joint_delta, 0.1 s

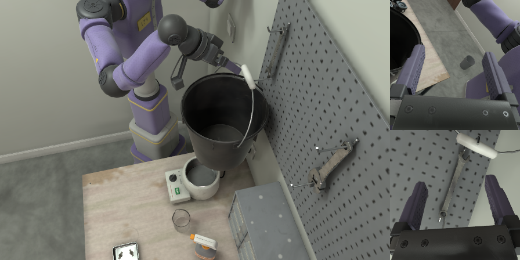R joints 79 40 -34 92 -102 93 -34, 443 -140 744, 53 46 -71, -84 35 -41, 68. L joints 35 31 9 128 -66 84 8, 267 80 755, 7 -99 -13, -90 -12 42, 68. Torso joints 746. Camera 669 -641 1321, -28 44 -85, 85 53 0

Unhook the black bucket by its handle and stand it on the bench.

R560425384399516512293500 L497501501502501499498500 T501
